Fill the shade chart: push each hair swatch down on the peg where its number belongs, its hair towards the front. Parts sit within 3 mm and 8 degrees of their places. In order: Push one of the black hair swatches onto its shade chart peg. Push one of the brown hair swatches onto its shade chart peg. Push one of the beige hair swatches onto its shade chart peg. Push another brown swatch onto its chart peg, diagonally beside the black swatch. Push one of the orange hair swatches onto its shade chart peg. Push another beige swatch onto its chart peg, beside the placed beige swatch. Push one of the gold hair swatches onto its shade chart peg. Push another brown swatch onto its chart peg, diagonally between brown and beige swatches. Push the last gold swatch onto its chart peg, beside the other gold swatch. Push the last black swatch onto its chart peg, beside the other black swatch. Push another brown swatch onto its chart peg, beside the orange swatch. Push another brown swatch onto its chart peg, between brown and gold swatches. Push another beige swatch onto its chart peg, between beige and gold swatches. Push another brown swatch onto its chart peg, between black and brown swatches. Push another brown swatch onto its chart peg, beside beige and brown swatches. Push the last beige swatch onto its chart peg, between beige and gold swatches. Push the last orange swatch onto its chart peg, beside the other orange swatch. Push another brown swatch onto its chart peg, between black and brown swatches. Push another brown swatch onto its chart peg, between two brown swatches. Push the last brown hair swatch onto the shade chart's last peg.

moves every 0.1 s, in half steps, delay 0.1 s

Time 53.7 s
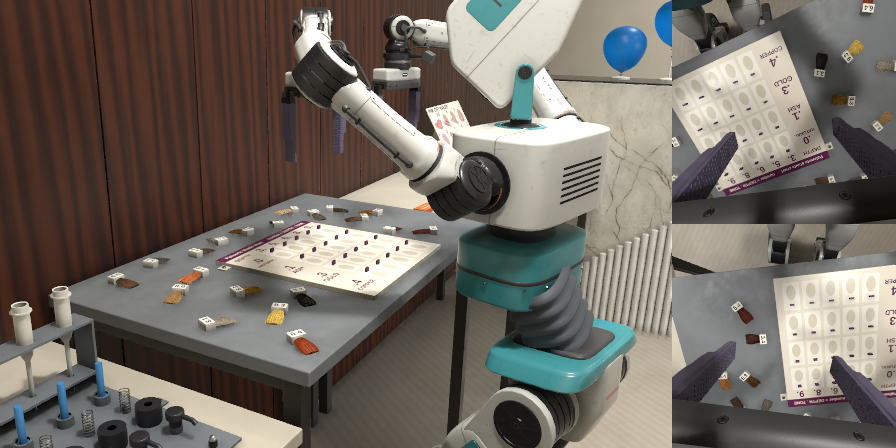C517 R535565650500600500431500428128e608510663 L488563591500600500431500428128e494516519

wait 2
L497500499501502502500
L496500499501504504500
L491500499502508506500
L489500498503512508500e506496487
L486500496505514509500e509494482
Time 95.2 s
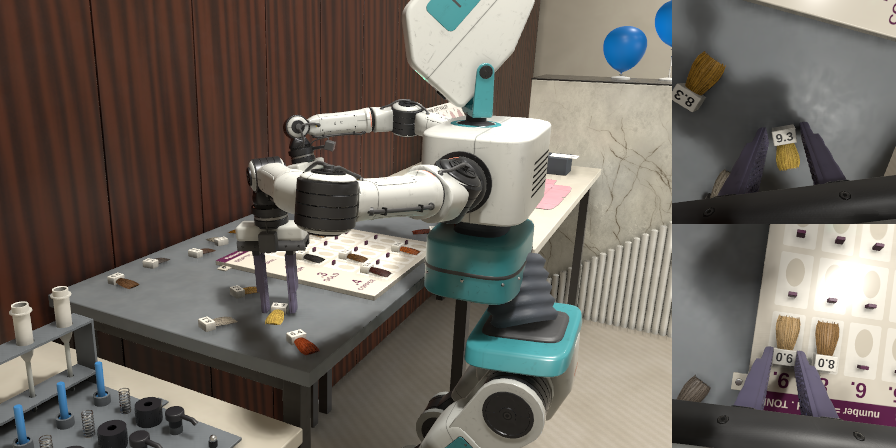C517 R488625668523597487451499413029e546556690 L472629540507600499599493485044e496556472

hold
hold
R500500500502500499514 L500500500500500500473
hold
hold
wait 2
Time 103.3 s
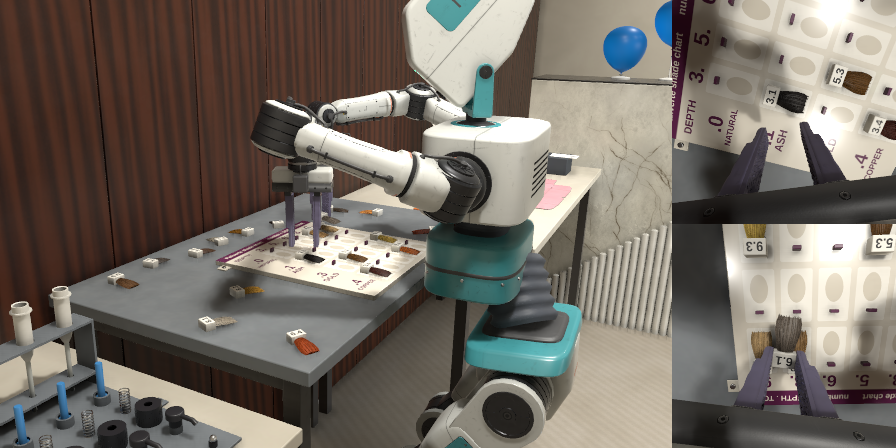C517 R490617654500600501439500421029e554545695 L479615596501600501599499486044e476538523

R511516409498482501500 L425504414498558501500
R508516432497486499500 L423508415498558501500e513520428
R506514456499490498500 L423514415499558503500
R504510475 L429520419499556503500
R502506489 L440524432500546500500
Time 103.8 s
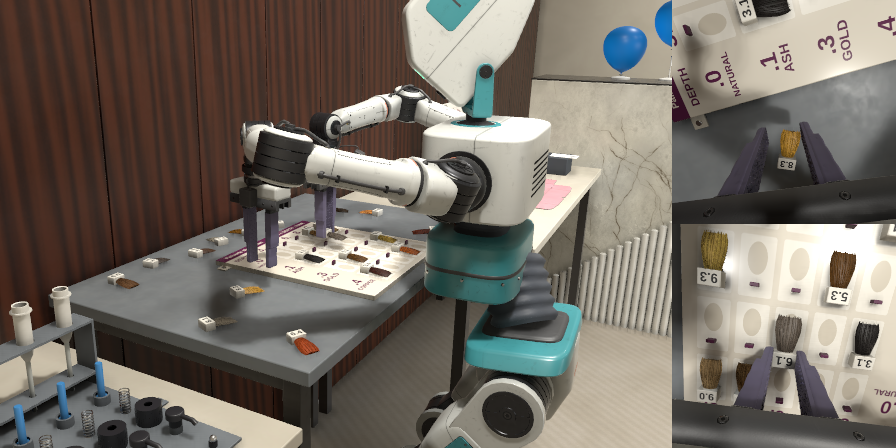C517 R493621634500600500451501413029e546546687 L459618571500600500577500437044e478546501

L454524448500536500500
L469518466499524503500
L483512481499514503500
L494506494
hold
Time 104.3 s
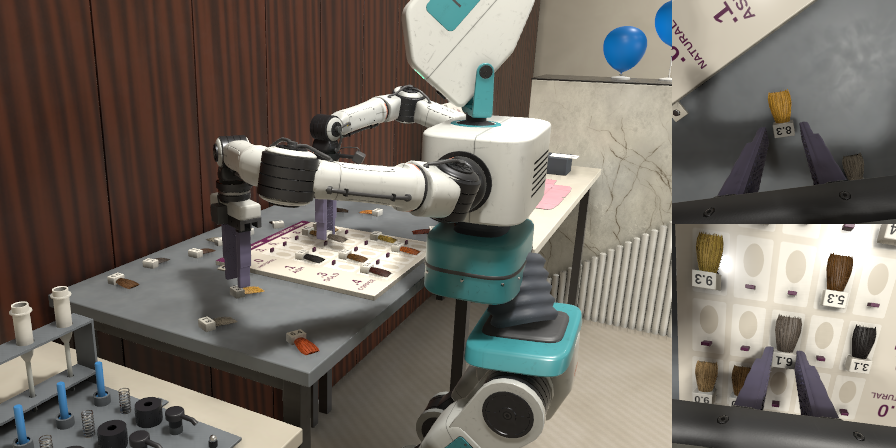C517 R493622634500600500451500413029e545546687 L449623560500600500559500419044e481551492

hold
hold
hold
R499504503 L500506500
R499512503501498502500 L499514498
R501516502 L501518497
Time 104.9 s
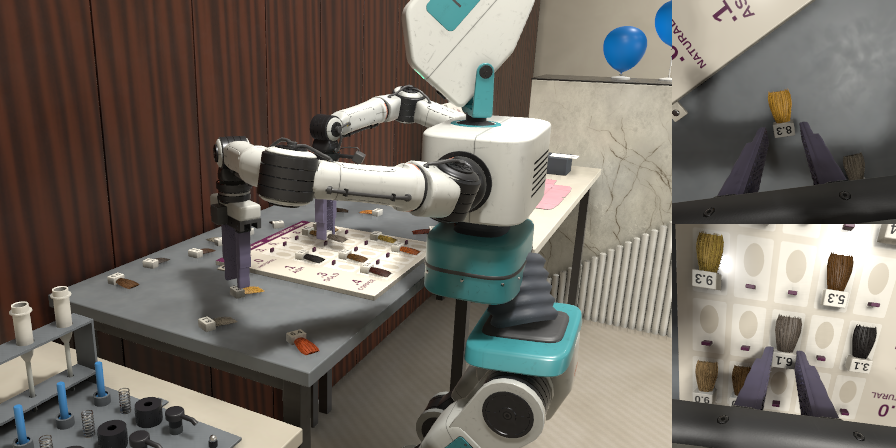C517 R493622634500600500451500413029e545546687 L449623561500600500559500419044e481552492

R500516500500500500500 L502520499
R500516500 L501520502
R500520500 L500518500
R500526500 L498514501
R500528500 L498508501
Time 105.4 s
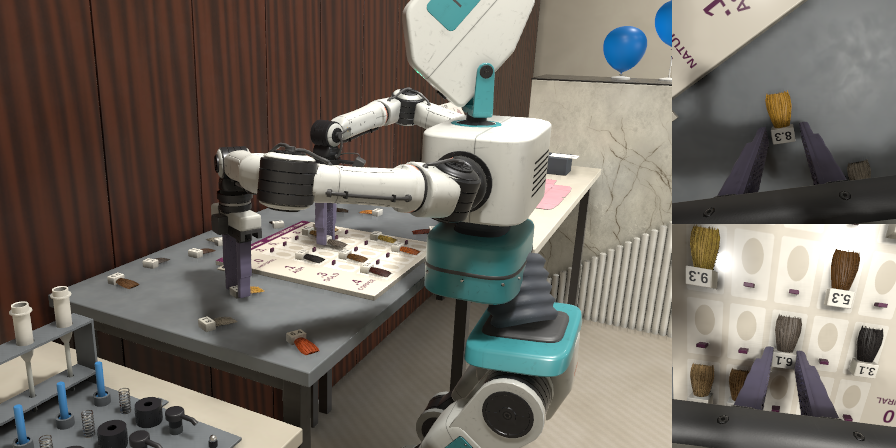C517 R493625634500600500451500413029e545548687 L449628560500600500559500419044e481554492

L498504501
hold
R501510502
R501500502
R500498500
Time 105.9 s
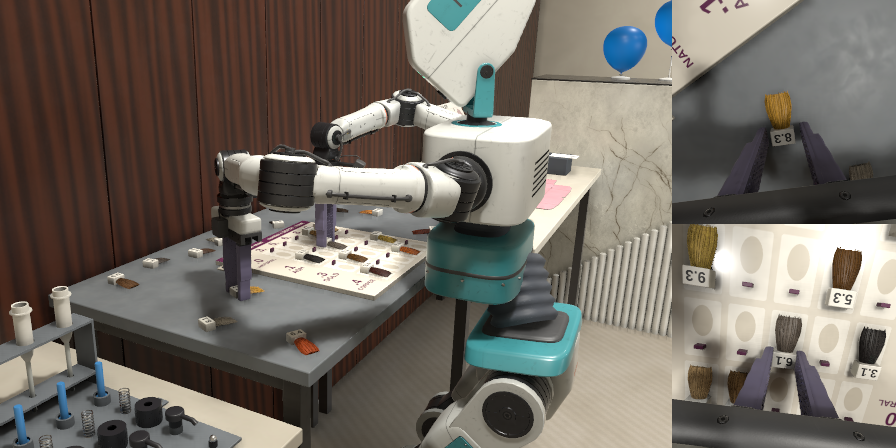C517 R493626634500600500451500413029e545549687 L449630560500600500559500419044e480554492

hold
hold
hold
R500498500500500500514 L500500500500500500473
hold
hold
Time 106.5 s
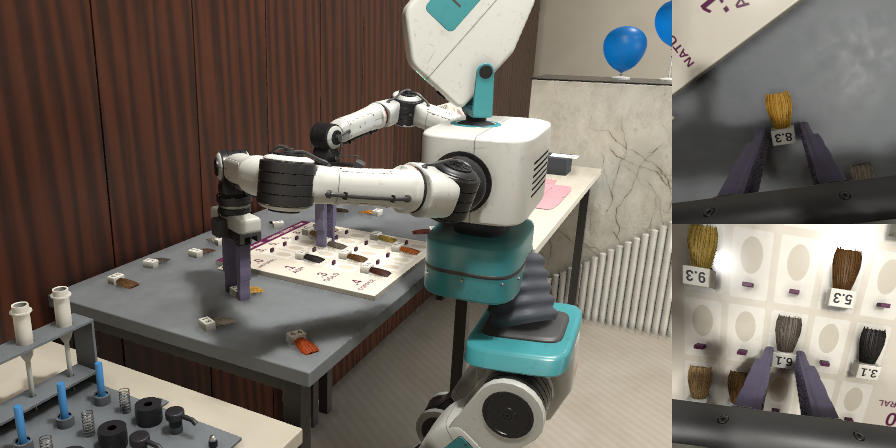C517 R493626634500600500451500413029e545549687 L449629560500600500559500419044e480554492

hold
hold
hold
R500496500 L500498500
R500480500 L500480500
R499464503e506478498 L503460501
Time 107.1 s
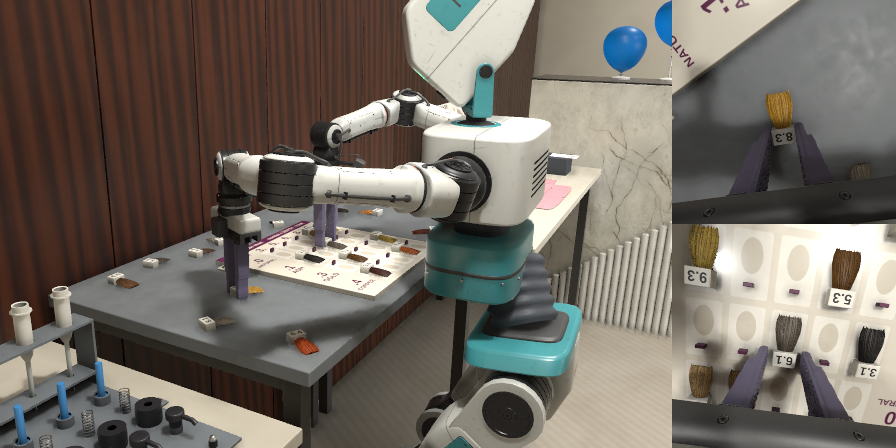C517 R493625634500600500451500413043e545548687 L449629560500600500559500419030e480554492

R493466511500504500500e506478498 L510452509500504500500
R485476522500510500500 L521454522499510498500
R469482545500520500500 L541464545499520498500e492472530
R454484563500530500500 L559474564500528500500
R446488576500534500500 L570482577500532500500
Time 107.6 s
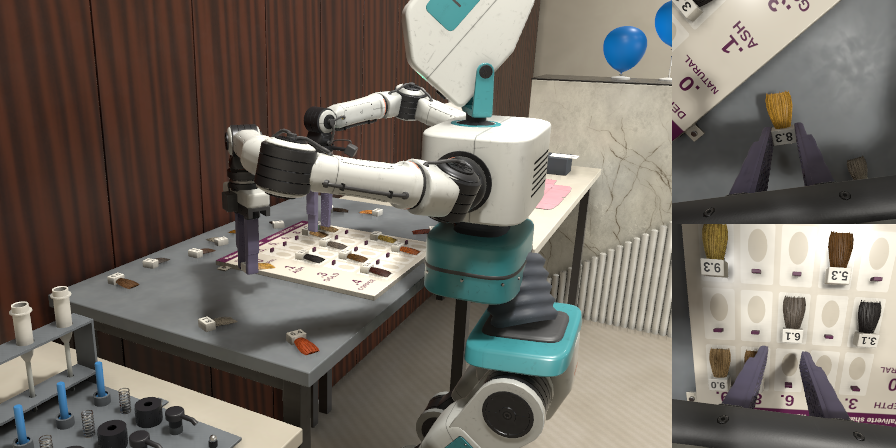C517 R489618639500600500444500417043e547544688 L454618566500600500552500415030e480549495

R441496580500536500500 L576490584500536500500
R440502583500538500500 L579498585500536500500
R440506583501540502500 L579500585501536497500e486484575
R440510583503540501500 L579500585501538497500
R442518582503538501500 L579500585502538499500
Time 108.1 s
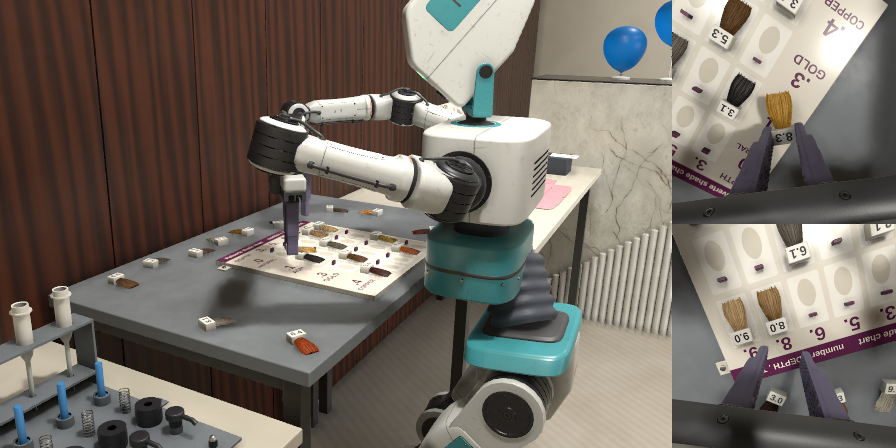C517 R471617664500600499416500445043e544548686 L477615591500600499517499401030e475544514

R449522571501532502500 L579500585502536499500
R458522555501524502500 L579502585501536497500
R470518536503516501500 L579502585502536499500e514492599
R482512521503510501500 L577504585502536499500e521494601
R491506512 L577510585502536499500e527504601
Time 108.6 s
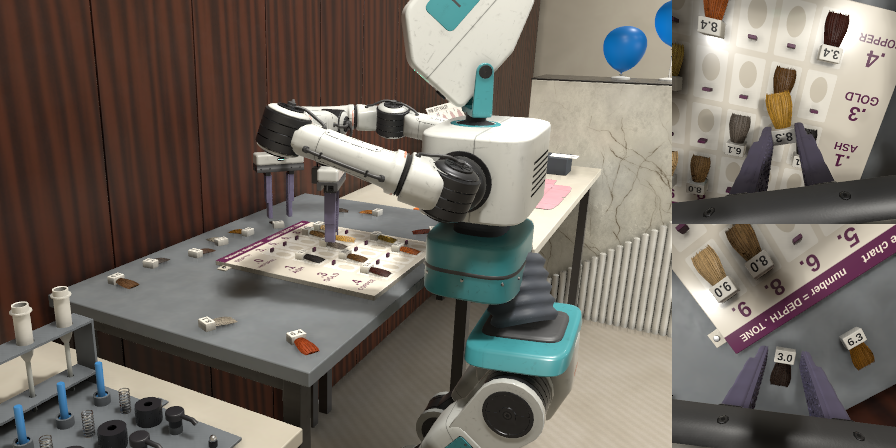C517 R460622679501600499406500467043e536555677 L499616615500600499482499402030e476542541

L575516582502536499500
L565520570502532499500
L551518556502524499500
L535516539502516499500
R500500500500502500500 L521512522502510499500
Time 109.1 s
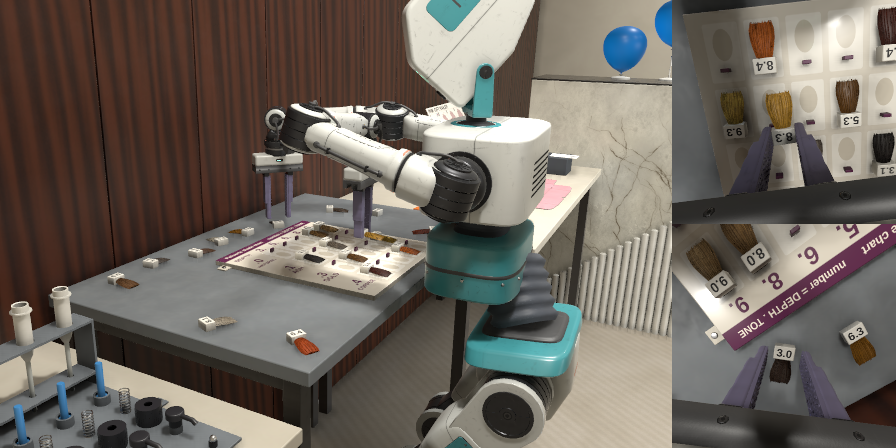C517 R460622680500600500405500468043e535556675 L517620634500600499454500411030e484544565

L508506510
L501502502
hold
hold
R500508500 L499506498499500503500
R500514500 L501512497
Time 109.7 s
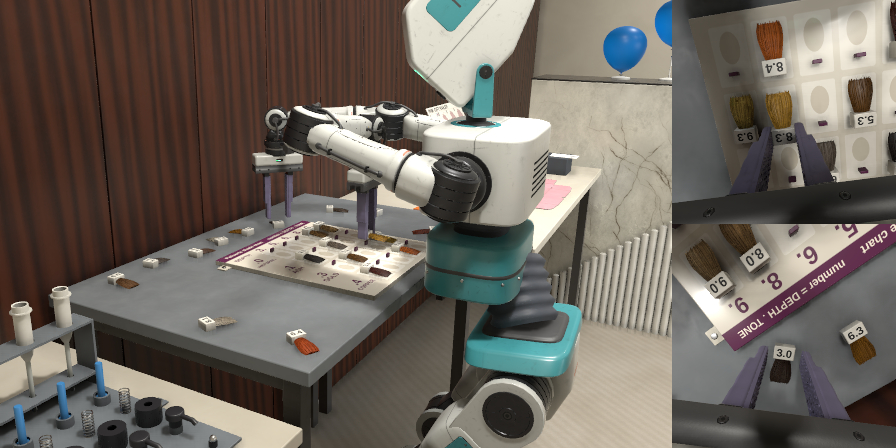C517 R460622680500600500405500468043e535556675 L518622636501600500452501412030e485546569

R498520501 L502514499
R498522501 L500516500
R500520500 L500518500
R500516500 L500520500
R500512500 L500526500500502500500
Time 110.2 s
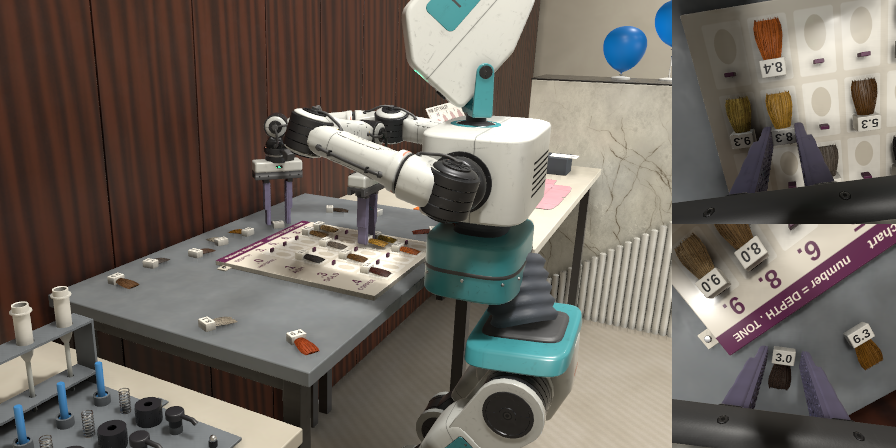C517 R459627680500600500405500468043e534558675 L518625636499600500452500412030e485547569

R500510500 L500528500
L499524498
L499520498
L499510498
L499500498
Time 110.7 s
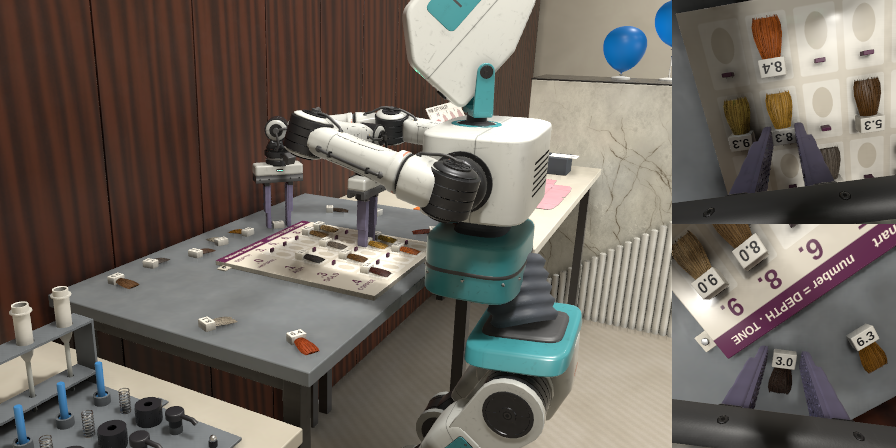C517 R460629680500600500405500469043e535559676 L518626636499600500451500413030e485548569

L500498500
hold
hold
hold
R500500500500498500473 L500498500500500500514
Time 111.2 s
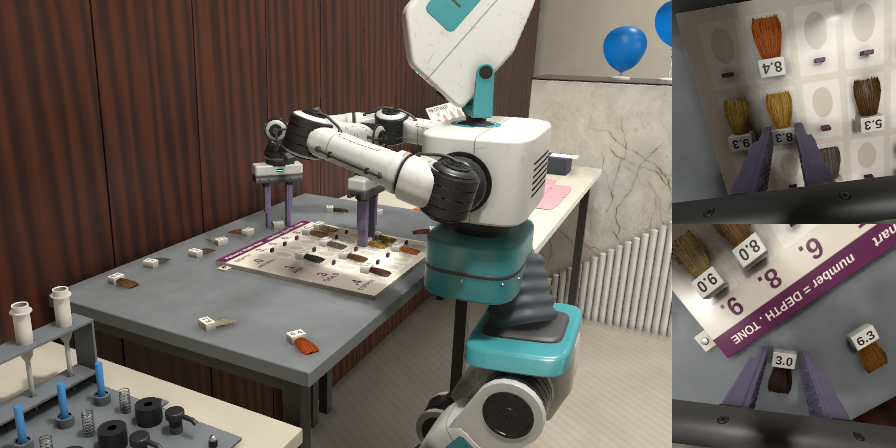C517 R460629680500600500405500468043e535559676 L518626636499600500451500413030e485548569

hold
hold
hold
hold
hold
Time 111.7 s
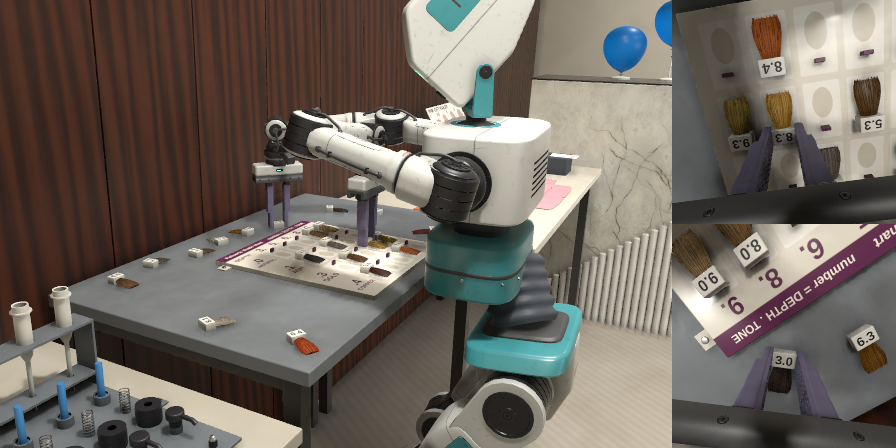C517 R460629680500600500405500468029e535559676 L518626636500600500451500413030e485548569

hold
hold
R500498500 L499498498
R500480500 L499482498
R499462498500502500500 L499464498500498500500
R499454492500510500500 L497460486500490500500
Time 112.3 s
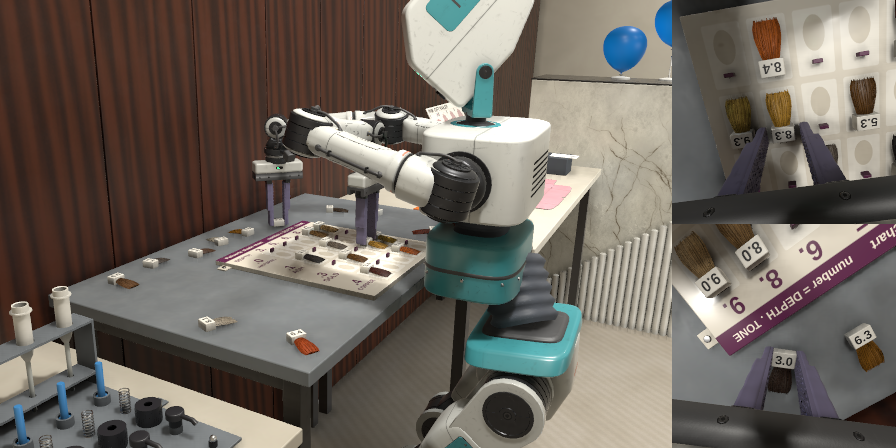C517 R459626680500600500405500468029e535558676 L518623636499600500451500413044e485547569

R500458483500522500500 L491466469500480500500
R501466466500540500500 L481474439500464500500e478470444
R501474449500556500500 L475480411500448500500e471468417
R502484438500568500500 L469486394499436498500e471470398
R502492434500576500500 L467492387499430498500e474480388
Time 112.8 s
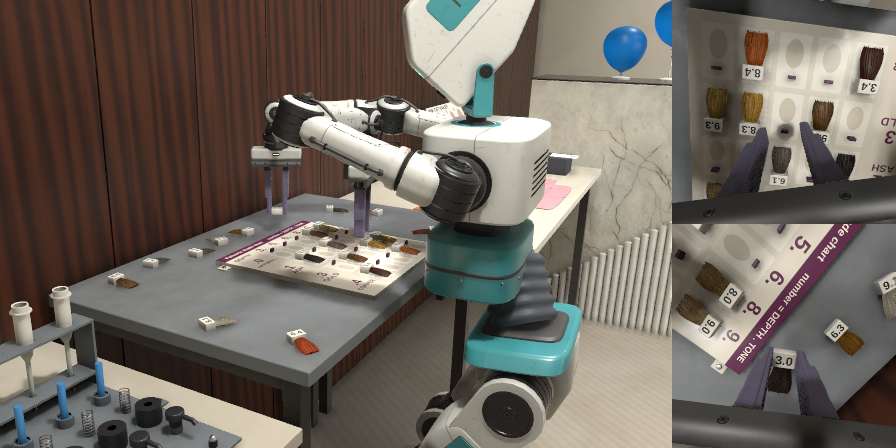C517 R460617671500600500400500503029e535552675 L514615620499600501483501402044e481540556

R501496432498580501500 L465496383497428499500e480486382
R501498432497580499500 L463500382497428499500e490492376
R502502434499578498500e491484475 L458500386498426501500e499498371
R502502434500578500500 L451502386498426501500e511506369
R501498432500580500500 L444502390497426499500e521514367
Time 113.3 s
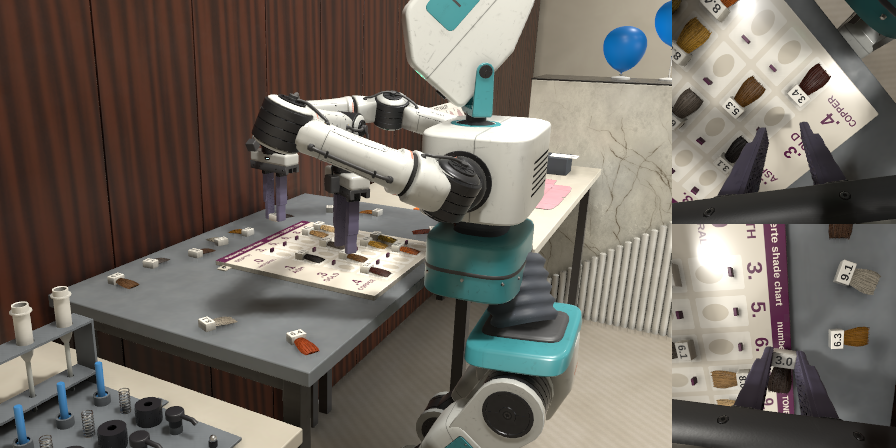C517 R460616652500600500429500571029e533548670 L503615588499600501550501413044e477536522

R501500432498580501500 L438500395497426499500
R500502434500578500500 L434500396498430501500
R502504434500578500500 L433500394498432501500
R501508432500578500500 L440500390498434501500
R502514434500576500500 L448500387498436501500
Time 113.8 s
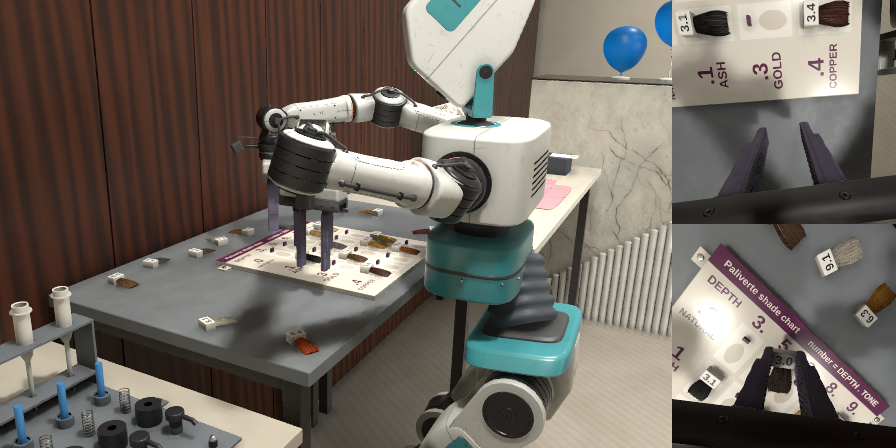C517 R461617633500600500497500600029e531545662 L486615559500600501593500464044e487545486

R502516444500566500500 L455504384498436501500
R501516455498554501500 L465508381496438501500
R500514470498538501500 L483514379496438501500
R500510483500522500500 L499520382498436501500
R500506494500510500500 L512524396497442499500
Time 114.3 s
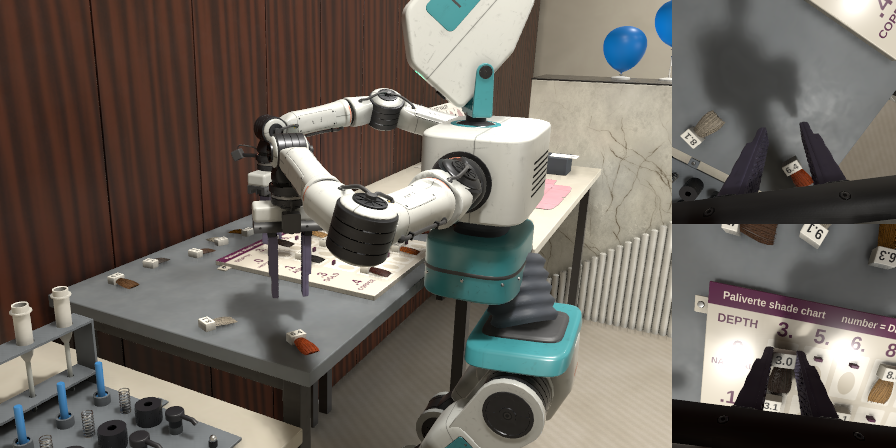C517 R461621621500600500546500589029e528545654 L479617527500600501597500524044e508563462

R499502498 L520526419496454499500e577562471
L518522447496468501500
L510516469498480501500
L507510483497490499500
hold
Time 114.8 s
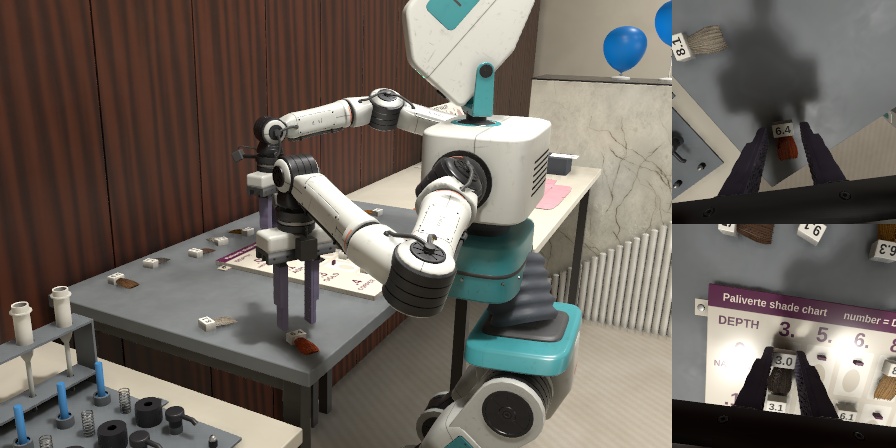C517 R461621620500600500548500588029e528545654 L483622510500600500584500555044e527577454

hold
hold
R501506502 L498506501
R503512501 L496514501
R503516501500502500500 L498520501
R501516502 L500520500
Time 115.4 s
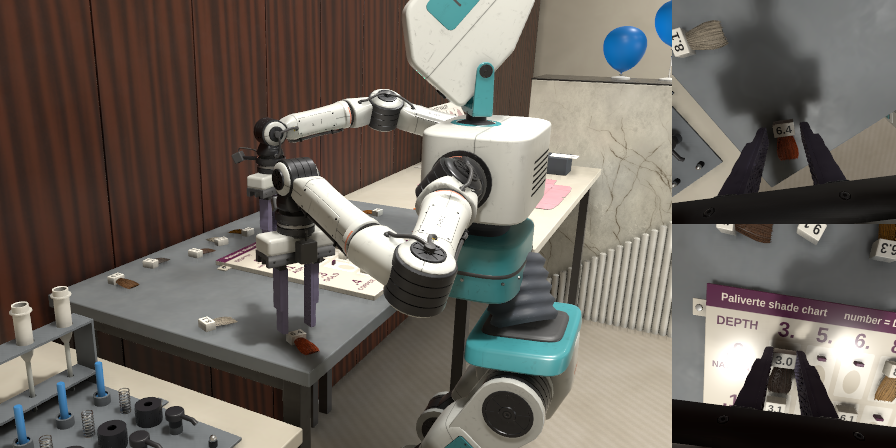C517 R461623620500600500548500588029e528546654 L482624510500600500583500555044e528577454

R498516501 L500518500
R500520500 L500518500
R503528501 L498514501
R503532501 L499508503
R503530501
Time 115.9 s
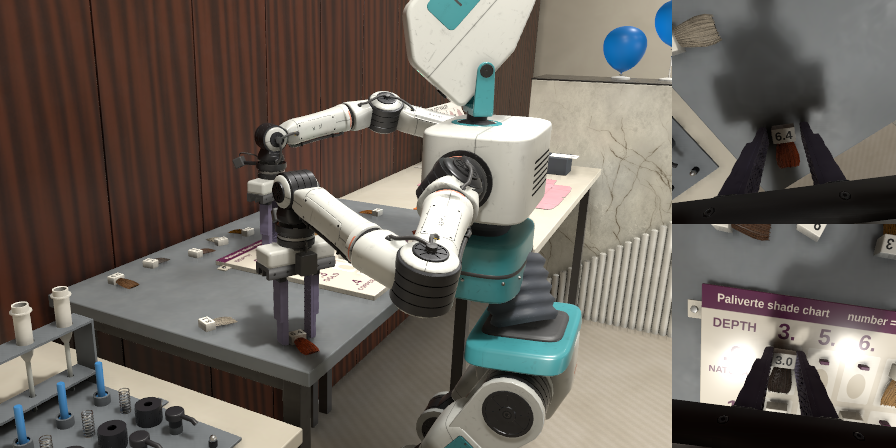C517 R461626620499600500549501587029e528547654 L482629510500600500583500555044e529578454

R503524501
R503512501
R503500501
R503498501
hold
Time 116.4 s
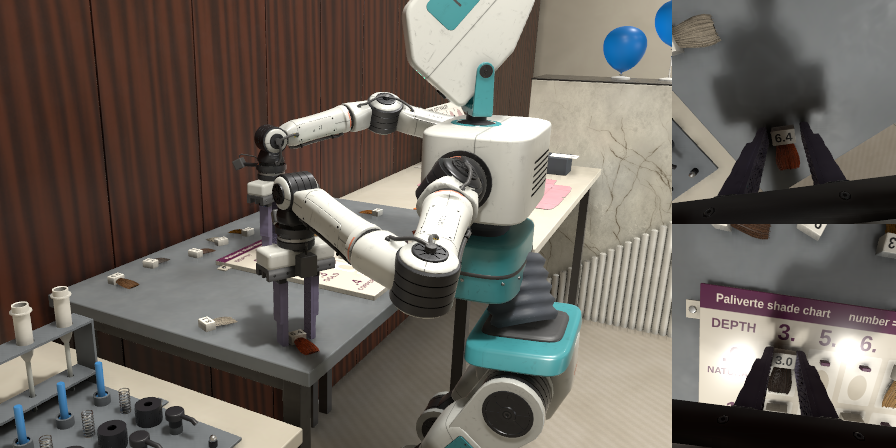C517 R461626620499600500549501587029e528548654 L482629510500600500583500555044e529578454

hold
L500500500
R503498501502500499514 L500500500500500500473
hold
hold
hold
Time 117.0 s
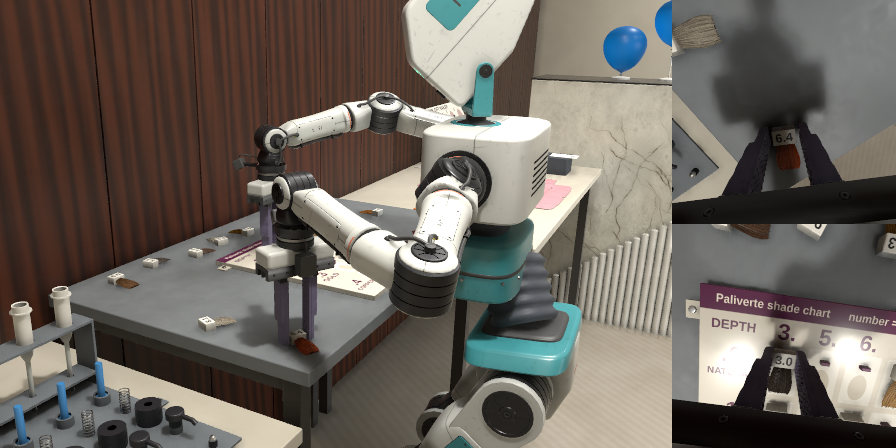C517 R461626620499600500549500587032e528548654 L482629510500600500583500555030e529578454

R500498500
hold
R500496500 L500498500
R500480500 L500480500
R498464501 L499460503
